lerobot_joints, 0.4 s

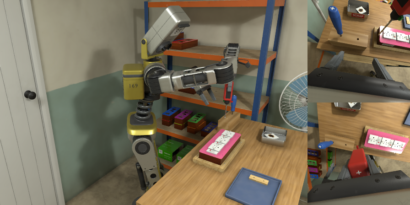R joints 103 24 -85 89 -77 101 81, 450 -75 293, 0 0 -100, -25 -97 0, 42. L joints 36 36 -43 134 -135 87 24, 398 71 164, 45 -42 -79, -68 -74 0, 86. Torso joints 473. Base. Camera -46 -1368 715, 6 93 -36, 100 -7 -1
{"right_j1.pos": 103.5, "right_j2.pos": 24.2, "right_j3.pos": -84.8, "right_j4.pos": 89.2, "right_j5.pos": -77.5, "right_j6.pos": 100.9, "right_j7.pos": 81.1, "right_grip.pos": 38, "left_j1.pos": 35.7, "left_j2.pos": 36.5, "left_j3.pos": -42.6, "left_j4.pos": 133.9, "left_j5.pos": -135.0, "left_j6.pos": 87.4, "left_j7.pos": 24.1, "left_grip.pos": 78, "t1.pos": 473.5, "forward.pos": 0.0, "left.pos": 0.0, "turn_left.pos": 0.0}

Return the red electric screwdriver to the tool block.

{"right_j1.pos": 104.5, "right_j2.pos": 9.0, "right_j3.pos": -86.8, "right_j4.pos": 70.0, "right_j5.pos": -77.9, "right_j6.pos": 99.7, "right_j7.pos": 99.3, "right_grip.pos": 29, "left_j1.pos": 35.7, "left_j2.pos": 36.5, "left_j3.pos": -42.6, "left_j4.pos": 133.9, "left_j5.pos": -135.0, "left_j6.pos": 87.4, "left_j7.pos": 24.1, "left_grip.pos": 78, "t1.pos": 473.6, "forward.pos": -0.2, "left.pos": -0.1, "turn_left.pos": 0.0}
